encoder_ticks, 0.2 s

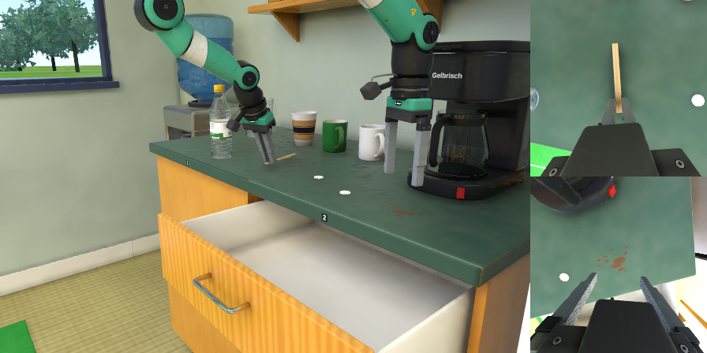R joints -15 42 12 0 -54 15, 385 -97 82, 0 0 -100, 0 -100 0, 80. L joints 16 -11 73 -13 -41 30, 242 307 29, 32 25 -91, 61 -80 0, 11. Torso joints 597. Base. Camera -48 -734 286, 25 93 -28, 97 -26 -1
1878,2525,2190,2048,1430,2218,80,2230,1928,2880,1896,1584,2386,11,597,0,0,2048

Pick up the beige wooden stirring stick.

1878,2525,2189,2048,1430,2218,80,2244,1934,2876,1993,1604,2170,0,597,0,0,2048
